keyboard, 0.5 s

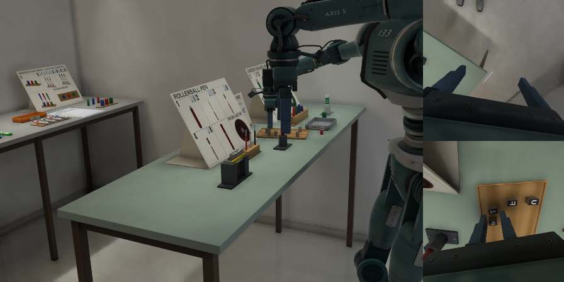R 239 490 2001, -1 100 -1, 14 1 99, 27. L 148 236 996, 0 100 0, -8 0 -100, 110. Base. Camera 543, -1 27 96, 100 4 0

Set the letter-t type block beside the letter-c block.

R> f11
